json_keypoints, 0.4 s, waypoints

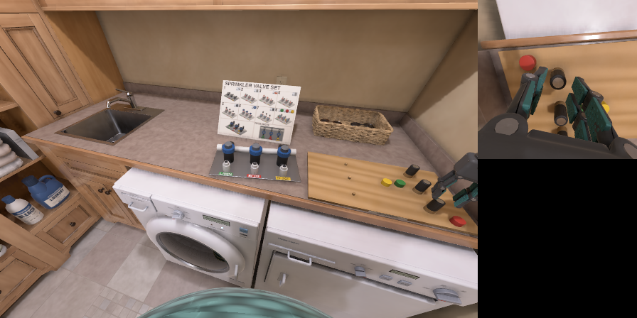R 557 -639 100, 0 1 -100, 53 85 1, 43. Base. Camera 135 7 558, 76 7 -65, 10 -100 0
{"arm": {"points": [557.6, -640.8, 219.6, 540.4, -666.0, 99.4, 573.8, -612.5, 99.9]}, "base": [0.0, 0.0, 0.000]}

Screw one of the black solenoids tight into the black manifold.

{"arm": {"points": [557.9, -639.3, 186.9, 540.8, -664.8, 66.6, 574.2, -611.4, 67.1]}, "base": [0.0, 0.1, 0.000]}
